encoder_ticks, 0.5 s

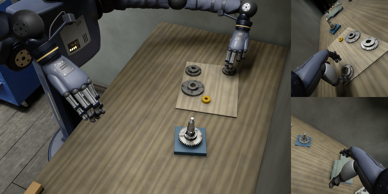R joints -4 131 29 116 111 -61 45, 462 -274 1149, 0 0 -100, 100 0 0, 96, tips 15 -12 123, 21 106 124, 4 106 125, -13 107 122, -28 104 102. L joints 68 53 -56 52 107 -89 -80, 588 419 870, 0 -1 -100, -23 97 -1, 60, tips 15 -9 124, 24 -84 125, 7 -84 125, -10 -40 66, -21 -39 60. Torso joints 614. Base. Camera 917 -568 1683, -45 53 -72, 80 60 -5
1999,3534,2375,3367,3306,1357,2556,96,15,-12,123,21,106,124,4,106,125,-13,107,122,-28,104,102,2823,2650,1413,2644,3262,1038,1132,60,15,-9,124,24,-84,125,7,-84,125,-10,-40,66,-21,-39,60,614,0,0,2048

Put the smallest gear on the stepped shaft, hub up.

1998,3534,2375,3367,3307,1357,2555,96,15,-12,123,21,106,124,4,106,125,-13,107,122,-28,104,102,2807,2639,1412,2625,3255,1048,1109,58,15,-11,124,24,-82,125,7,-82,125,-10,-40,66,-21,-39,60,614,0,0,2048
